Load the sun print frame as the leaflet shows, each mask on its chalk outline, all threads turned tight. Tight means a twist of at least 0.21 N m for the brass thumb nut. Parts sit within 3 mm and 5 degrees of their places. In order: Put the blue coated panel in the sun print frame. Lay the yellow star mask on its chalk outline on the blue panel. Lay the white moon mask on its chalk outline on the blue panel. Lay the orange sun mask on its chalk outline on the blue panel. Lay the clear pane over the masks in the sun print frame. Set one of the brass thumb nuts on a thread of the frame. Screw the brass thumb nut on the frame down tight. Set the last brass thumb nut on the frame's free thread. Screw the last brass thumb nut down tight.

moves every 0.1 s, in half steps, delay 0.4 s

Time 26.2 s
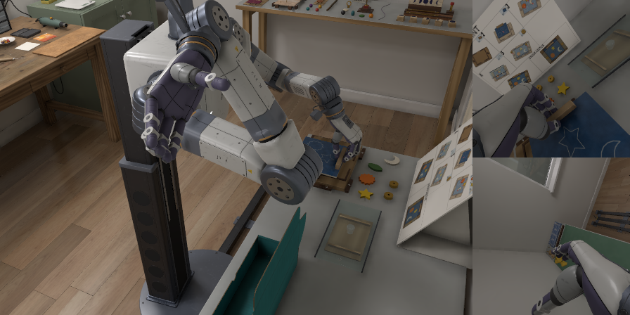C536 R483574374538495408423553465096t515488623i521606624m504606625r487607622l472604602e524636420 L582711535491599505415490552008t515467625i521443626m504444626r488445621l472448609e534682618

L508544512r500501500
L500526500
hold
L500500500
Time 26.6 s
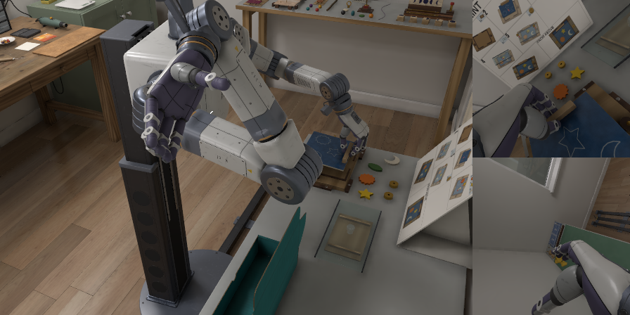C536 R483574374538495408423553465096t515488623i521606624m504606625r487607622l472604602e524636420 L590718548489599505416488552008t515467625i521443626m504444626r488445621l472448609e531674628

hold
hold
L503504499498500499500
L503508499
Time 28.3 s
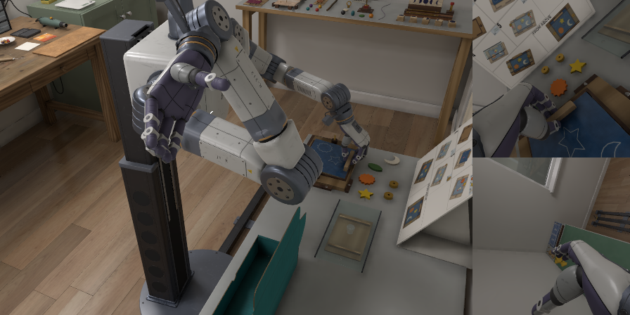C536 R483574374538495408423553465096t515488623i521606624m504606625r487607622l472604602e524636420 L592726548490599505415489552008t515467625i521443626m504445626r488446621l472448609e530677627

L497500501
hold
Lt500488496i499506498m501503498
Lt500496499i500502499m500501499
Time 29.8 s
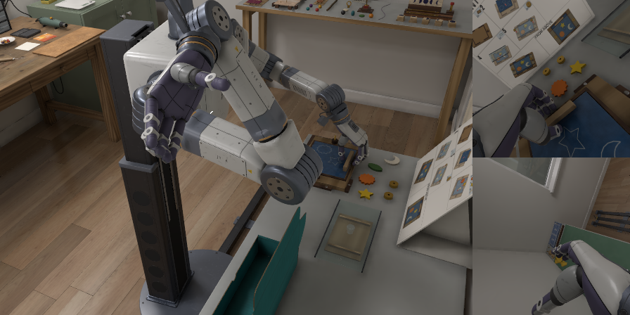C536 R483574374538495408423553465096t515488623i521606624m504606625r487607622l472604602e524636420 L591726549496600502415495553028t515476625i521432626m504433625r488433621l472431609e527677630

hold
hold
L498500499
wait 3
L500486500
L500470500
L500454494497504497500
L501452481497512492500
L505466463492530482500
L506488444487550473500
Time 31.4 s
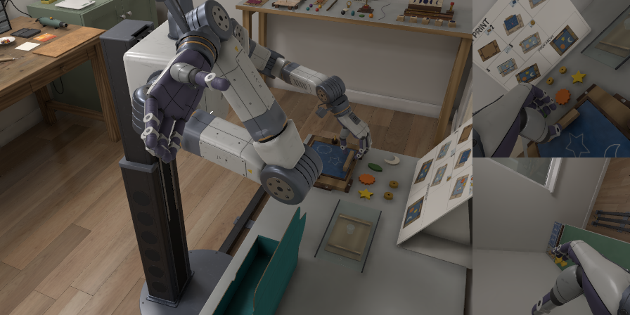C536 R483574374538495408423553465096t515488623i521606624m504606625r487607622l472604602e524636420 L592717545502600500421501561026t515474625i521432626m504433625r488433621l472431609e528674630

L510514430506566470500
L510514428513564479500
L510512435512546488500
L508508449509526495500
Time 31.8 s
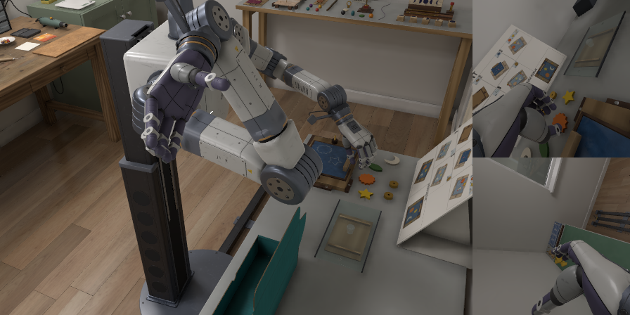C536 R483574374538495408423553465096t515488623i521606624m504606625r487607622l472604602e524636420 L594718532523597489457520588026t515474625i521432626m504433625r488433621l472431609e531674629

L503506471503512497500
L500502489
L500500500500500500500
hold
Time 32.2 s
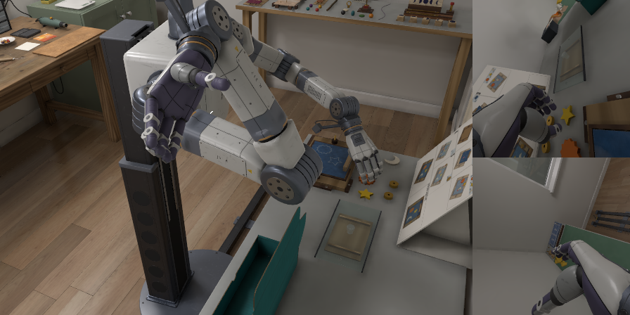C536 R483574374538495408423553465096t515488623i521606624m504606625r487607622l472604602e524636420 L596721518532593483499518598026t515474625i521432626m504433625r488433621l472431609e542673620

hold
hold
Lt500501500i500498501
Lt500509501i499489502m500508494r500505498l500501500
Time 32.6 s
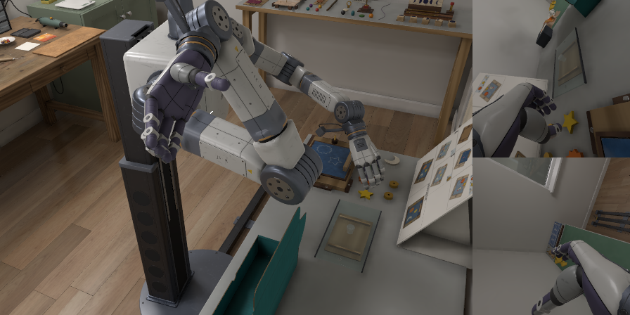C536 R483574374538495408423553465096t515488623i521606624m504606625r487607622l472604602e524636420 L596721514532593483504517599026t515474625i521432626m504433625r488433621l472431609e544674616

Lt500523501i497476501m501519478r501520485l503513495
Lt500530500i495471499m502521462r502526467l507527480
Lt500528498i495473496m501513460r502521452l507529461
Lt500519496m501505472l505516460
Lm501502489l501503472
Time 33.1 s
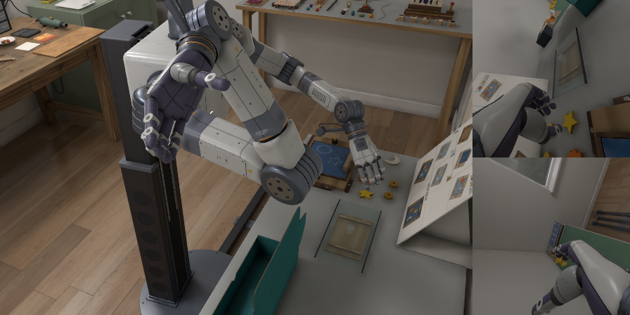C536 R483574374538495408423553465096t515488623i521606624m504606625r487607622l472604602e524636420 L596721514532593483504517599031t515478625i521426627m504437622r488435620l472431609e544674616

Lm500501494l500500489
Lt500502500r500500498
Lr500500498l500500498
Lr500500498l500500498
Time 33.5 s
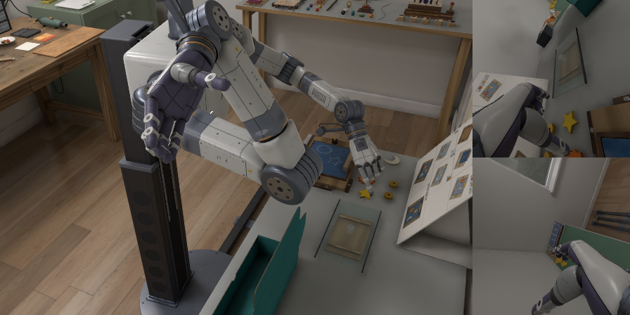C536 R483574374538495408423553465096t515488623i521606624m504606625r487607622l472604602e524636420 L596721514532593483504517599069t515509624i515395624m506456578r490461571l479462569e544674616

Lr500500498l500500498
Ll500500498
Lr500499499
Lr500499499
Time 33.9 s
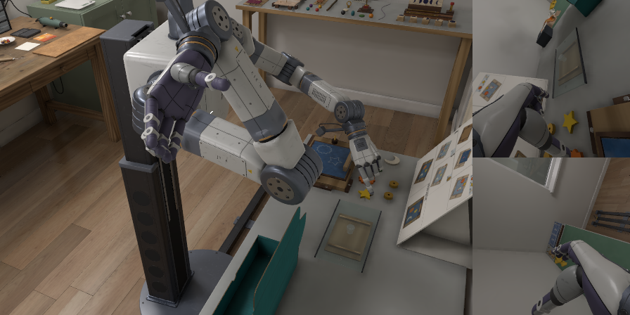C536 R483574374538495408423553465096t515488623i521606624m504606625r487607622l472604602e524636420 L596721514532593483504516599072t515513623i515394624m506456574r490461568l479461562e544674616

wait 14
L500506500t500488501i500516500
L500510500501500503500i500518498
L501514498503500508500t500487501i500515496
L503512499506500511500t500491497i501514483
L503512499507500514500t500489490i501511485
L503510499507500514500t501487483i501510489
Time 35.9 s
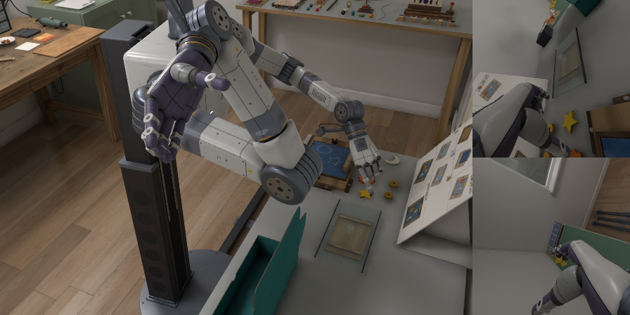C536 R483574374538495408423553465096t515488623i521606624m504606625r487607622l472604602e524636420 L596722514532593483504516599061t515506624i515404625m506456574r490460566l479461559e544674616

L503512499507500514500t500490485i500505497
L503512499508500512500t501489491i501505500
L503512497506500511500t499500500i500502500
L503512497505500513500t500498499i501504499m501500498r500500498l500499498
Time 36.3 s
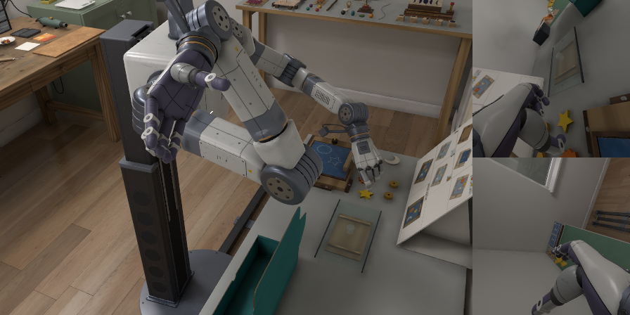C536 R483574374538495408423553465096t515488623i521606624m504606625r487607622l472604602e524636420 L597725514524596487503513599037t516491619i516423609m506456574r490460566l479461559e546674614

L503512499507500514500t500496499i500502500m501500500r500499500l501500500
L503510499507500514500t500498498i500501500m500500501r500500501l500500501
L503510499508500512500t501498499r500500501
L501512498508500512500t500499499i500503499m500500499r500500499l500500499
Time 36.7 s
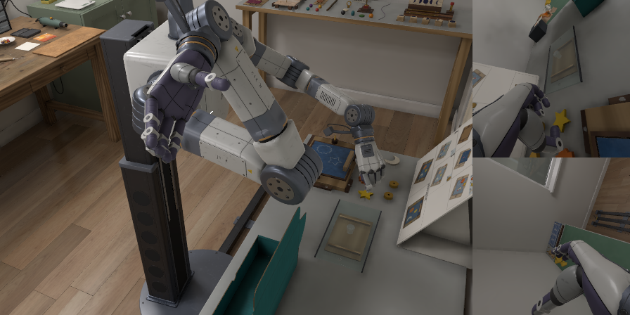C536 R483574374538495408423553465096t515488623i521606624m504606625r487607622l472604602e524636420 L597727514516598491502508600025t516482608i517428608m506456574r490460566l479461559e548675611

L503512499506500511500t501497500i500500501m500501500r500500499l501500500
L503514499504500510500t500499500i500502500m500500499l500500499
L501516498503502508500t501499500i500498500m500500501r500500501l500500501
L501518498t500499500i500499500
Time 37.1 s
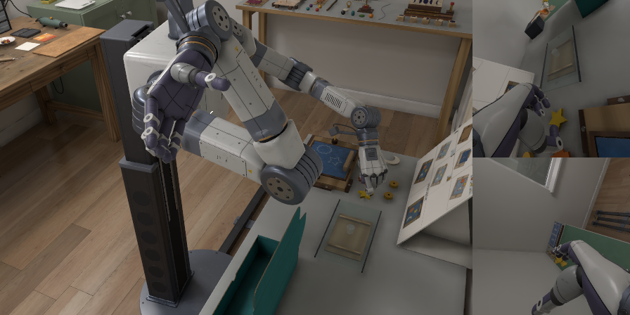C536 R483574374538495408423553465096t515488623i521606624m504606625r487607622l472604602e524636420 L597729514507600496501503600022t516479606i517429608m506456574r490460566l479461560e550675607

L500516500
L499516502
L500514500
L500514500
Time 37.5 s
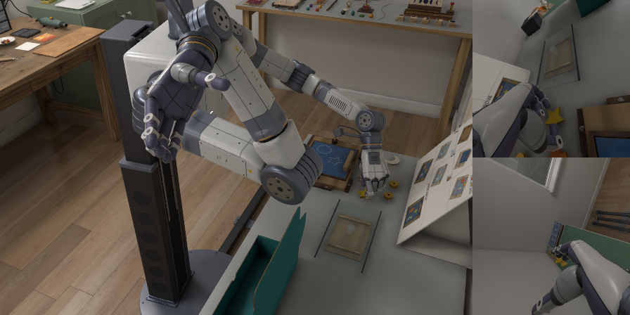C536 R483574374538495408423553465096t515488623i521606624m504606625r487607622l472604602e524636420 L597732513500600499502501600019t517478606i517430607m506456574r490460566l479461559e552675603

L500510500
L500508500
hold
hold
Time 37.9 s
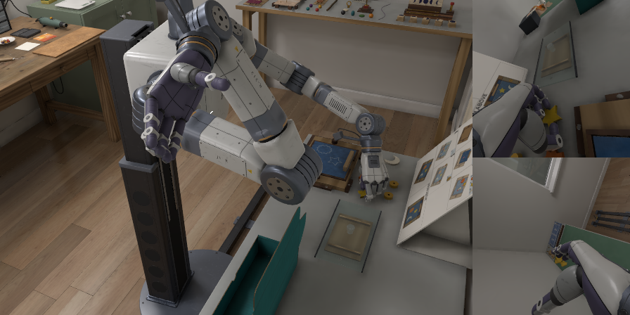C536 R483574374538495408423553465096t515488623i521606624m504606625r487607622l472604602e524636420 L597735514500600500502500600019t517477606i517429608m506456574r490460566l479461560e551676602

Lt501495500i501505500
hold
hold
Li500505500
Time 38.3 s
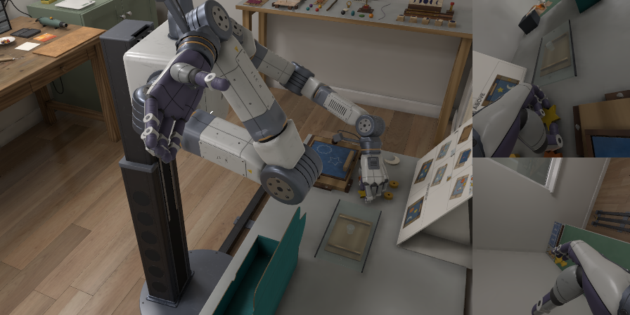C536 R483574374538495408423553465096t515488623i521606624m504606625r487607622l472604602e524636420 L597736513500600499502501600018t517477606i517430607m506456574r490460566l479461560e551677602

Lt500502500i500501500
Lt500500499i500502499m500500498r500500497l500500498
Lm500500497l501500497
Lt500497499i500503499m500500497r500500497
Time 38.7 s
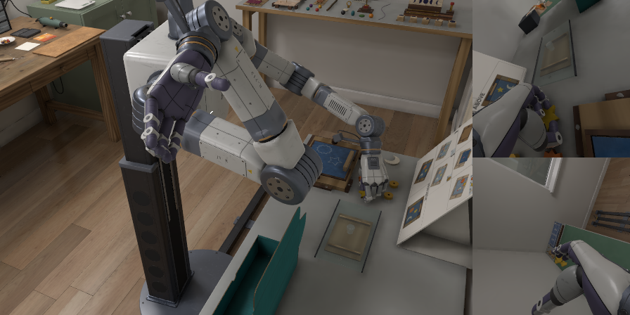C536 R483574374538495408423553465096t515488623i521606624m504606625r487607622l472604602e524636420 L597737513500600499502501600012t517473606i518434607m506456574r490460566l479461560e551677602

Li500502500m500500497r500500497l501500497
Lm500500497
Lm500500497r500499498l500499498
hold
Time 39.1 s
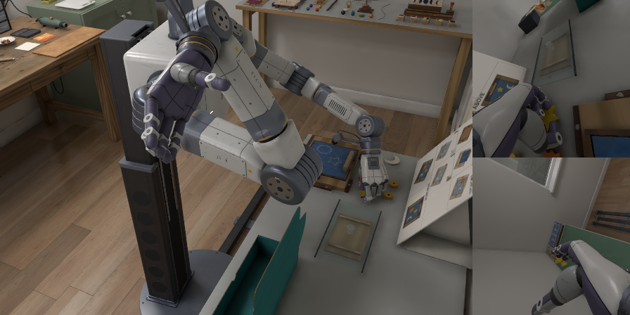C536 R483574374538495408423553465096t515488623i521606624m504606625r487607622l472604602e524636420 L597737514500600500502500600012t518473606i518435607m506456572r490460564l479461558e551677602

L500494500t499500500
L500478500
L496458509500502500500
L488440530500508500500
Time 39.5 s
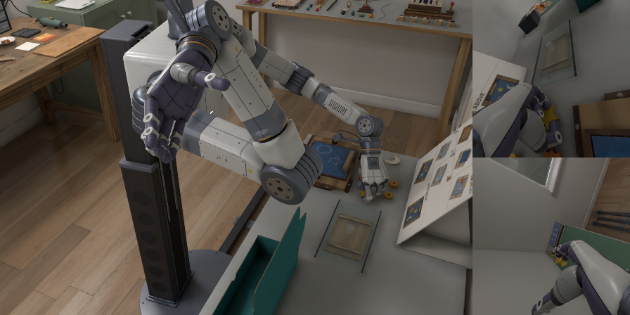C536 R483574374538495408423553465096t515488623i521606624m504606625r487607622l472604602e524636420 L597736514500600499502501600011t518472606i518435607m506456569r490460561l479460555e551677602

L473444560502520501500
L460462590502532501500
L450482609499540502500
L446492618499542502500
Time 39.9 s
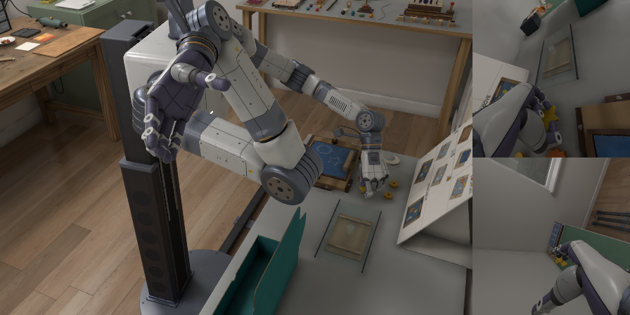C536 R483574374538495408423553465096t515488623i521606624m504606625r487607622l472604602e524636420 L596731515500600499503501600012t517472606i518435608m506456568r490459561l479460555e552675603

L448496615499538502500t501498499i501504499r500499499
L452502605500534500500t501497499m500500499
L464516580500524500500l500500499
L478532547501512503500r499500499
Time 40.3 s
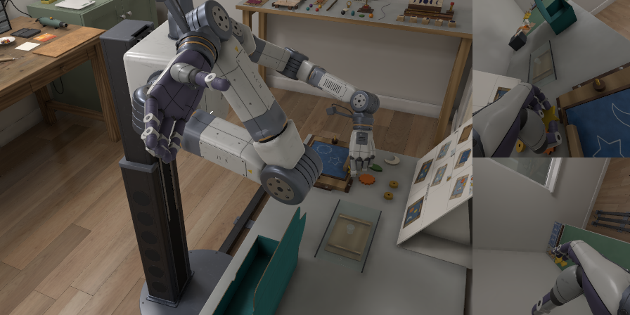C536 R483574374538495408423553465096t515488623i521606624m504606625r487607622l472604602e524636420 L588724533501600500524500597012t517472606i518435608m506456568r490459561l479460555e548669616

L492534520501504503500m500500499e496498505
L498520506
hold
hold
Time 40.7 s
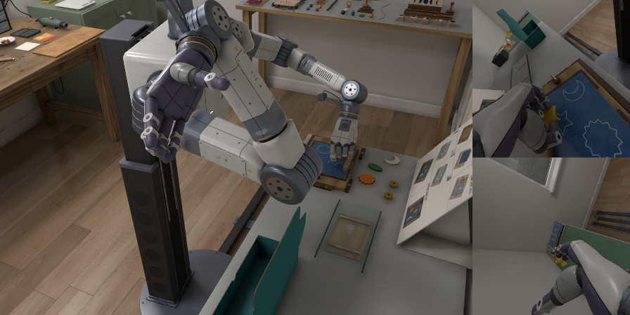C536 R483574374538495408423553465096t515488623i521606624m504606625r487607622l472604602e524636420 L580725551501600499543500590011t518472606i518436608m506456567r490458560l479460554e540663630

hold
L500504500500502500500
L500508500
L500510500500502500500
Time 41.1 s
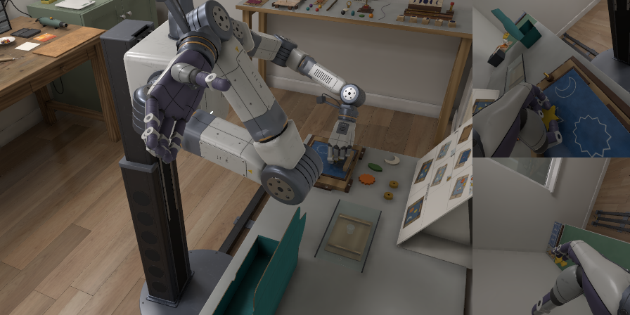C536 R483574374538495408423553465096t515488623i521606624m504606625r487607622l472604602e524636420 L579729553500600500544500590011t518472607i518436608m506456567r490459560l478460554e539663631

L498508499
L498508499
L500506500
hold
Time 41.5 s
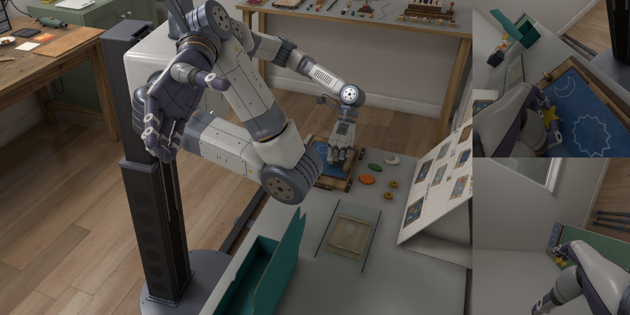C536 R483574374538495408423553465096t515488623i521606624m504606625r487607622l472604602e524636420 L579730553500600500545500589011t518472607i518436608m506456567r490459560l478460554e539663630

L500502500t499499499
Lt500499500i500501500
Lt500501500i500499500
Lt500504501i500497500
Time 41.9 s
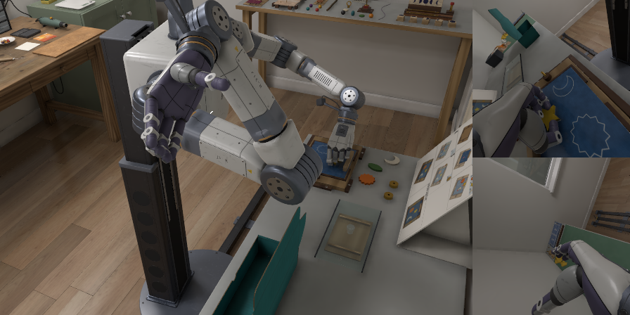C536 R483574374538495408423553465096t515488623i521606624m504606625r487607622l472604602e524636420 L579731553500600500545500589011t518472607i518436608m506456567r490459560l478460554e539664630

Lt499506500i499495500
Lt499506501i499493500m500500503r500500502l500500502
Lt499505500m500500505r500502503l501502503
Lt499503499i499495500m500500506r501502504
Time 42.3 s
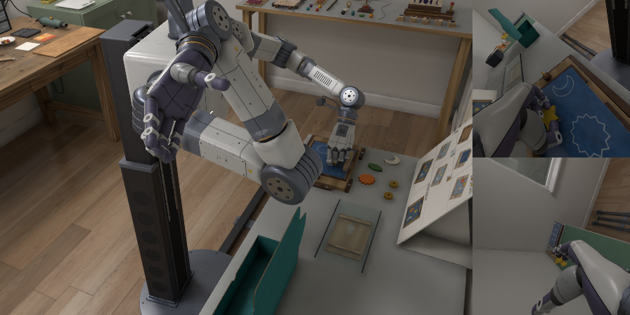C536 R483574374538495408423553465096t515488623i521606624m504606625r487607622l472604602e524636420 L579731553500600500545500589012t518473607i518435608m506456567r490459560l478460554e539664630

Ll501501503
Lt500500499m500500503r500500504l500499503
Lt500497500i500503500m500500501r500499502l500499502
Lt500496500i500504500m500500497r500499499l500499499
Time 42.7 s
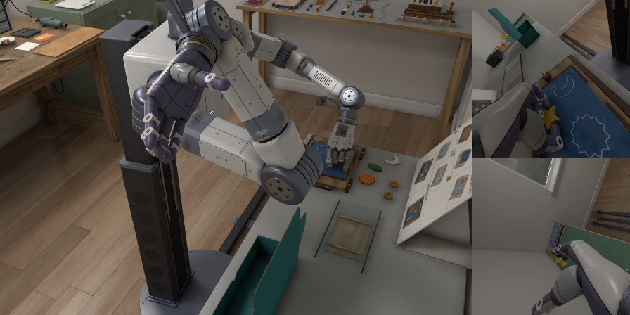C536 R483574374538495408423553465096t515488623i521606624m504606625r487607622l472604602e524636420 L579731553500600500545500589021t517479607i517429608m506457570r490460562l479461556e539664630

Lr500500497l501500497
Li500502499r500500497
L500492500t501500500i500499500m500500503r500500502l500500502
L500478500i500498501m500500504r500500502l500500502
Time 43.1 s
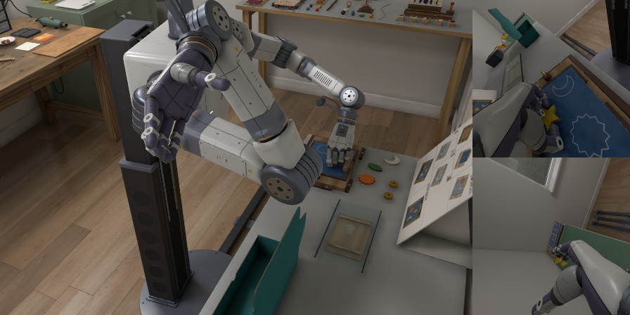C536 R483574374538495408423553465096t515488623i521606624m504606625r487607622l472604602e524636420 L579731553500600500545500589021t516478606i517428607m506457574r490460566l479461559e539664630

L506462500501500498500t500501500
L513450499500498496500r500500501l500500501
L535454499496486483500
L566470502492470466500
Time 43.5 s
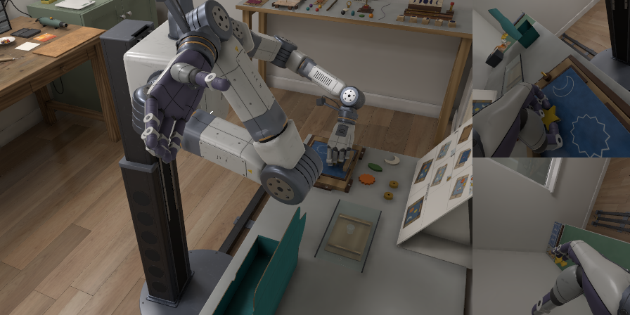C536 R483574374538495408423553465096t515488623i521606624m504606625r487607622l472604602e524636420 L579730553500600500545500589017t517476606i517431607m506457572r491460564l479461558e539664630

L590490503486454455500t500499500i500502499
L603500502481446451500t500497500i500504499m500500497r499499498l500500498
L610504502477442462500t500499500i500501499m499500500r499500500l501500500
L621502501476438479500t500497499i500503499m500500498r500500499l500500499
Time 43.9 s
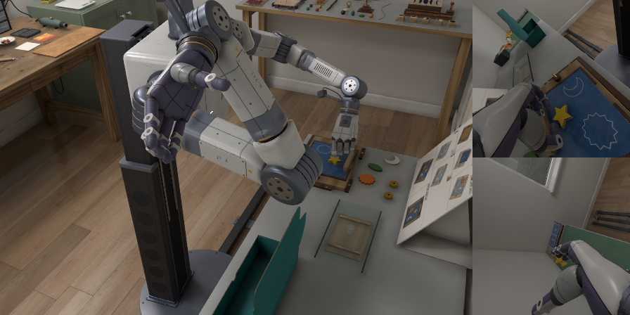C536 R483574374538495408423553465096t515488623i521606624m504606625r487607622l472604602e524636420 L584722553508600499540498592019t517477606i517429608m506456574r491460565l479461559e539660632

L623504502476440494500t500501500i500501500m500500501r500500501l500500501
L619504500478446500500t500498500i500503500m500500499r500500499l500500499
L600504500482458501500t500502501i500499501m500500502r500500501l500500501
L576502499489476500500t500500501
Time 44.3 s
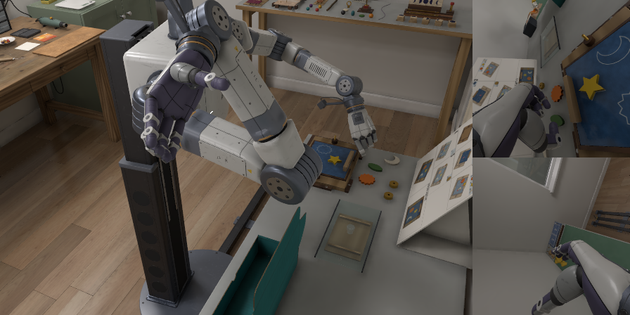C536 R483574374538495408423553465096t515488623i521606624m504606625r487607622l472604602e524636420 L606721553536593495504504600016t517475606i517432607m506457573r490460565l479461559e535659635

L548502500496490498500
L524500499
hold
L500500500
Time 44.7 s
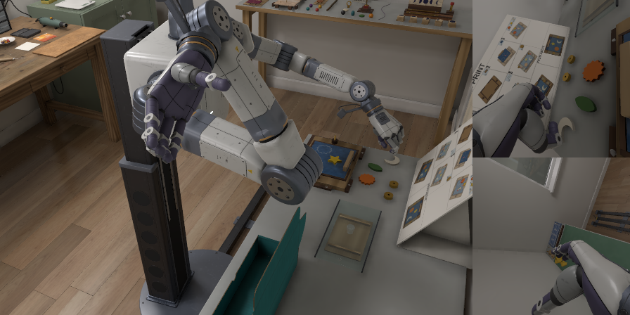C536 R483574374538495408423553465096t515488623i521606624m504606625r487607622l472604602e524636420 L627722553537593495471517594015t517474606i517433607m506457573r490460565l478461559e540666628

hold
L500502500499500502500
L502512501502498510500
L503522499502498520500
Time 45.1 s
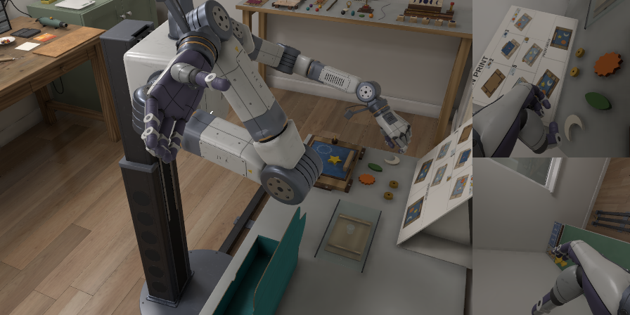C536 R483574374538495408423553465096t515488623i521606624m504606625r487607622l472604602e524636420 L632722553538592495469518593015t517474607i517432608m506457574r490460566l478461559e542668624

L505528498503500529500
L505526498503500534500
L504526500507500535500
L504528500507500535500
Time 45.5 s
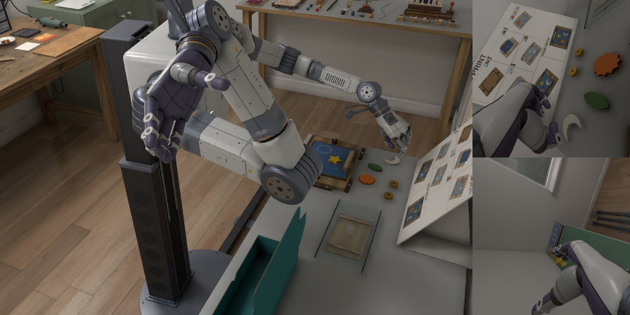C536 R483574374538495408423553465096t515488623i521606624m504606625r487607622l472604602e524636420 L632723553534594496468516593015t517474607i517432608m506457574r490460566l478461559e543668624

L503530499504500528500
L503534499501500518500
L500534500
L500528500501500503500e505502487
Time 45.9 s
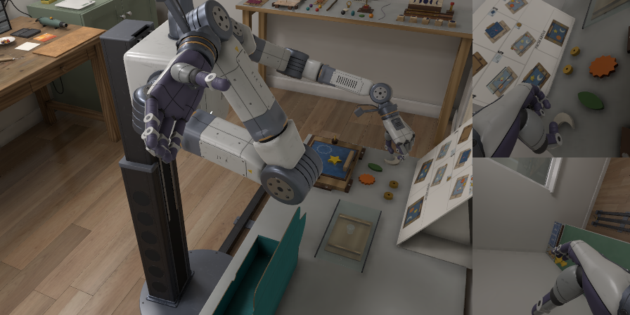C536 R483574374538495408423553465096t515488623i521606624m504606625r487607622l472604602e524636420 L632729553511599499465505594015t517474607i517432608m506457574r490460566l478461559e549669616

L500516500
hold
hold
Lt501495500i500505501
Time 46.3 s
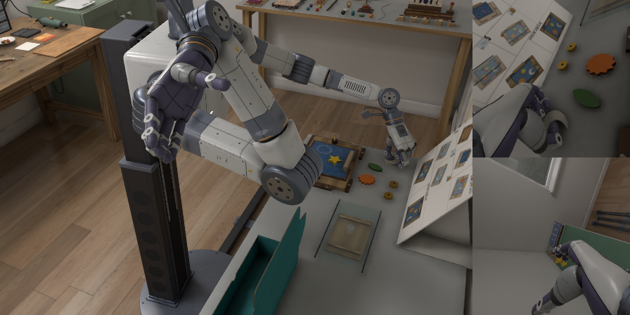C536 R483574374538495408423553465096t515488623i521606624m504606625r487607622l472604602e524636420 L632735553500600499465501594015t517474607i517432608m506457574r490460566l478461559e553670608

hold
Li500505500
Li501505500
Lt500499500i501505500
Lt500501500i500501500
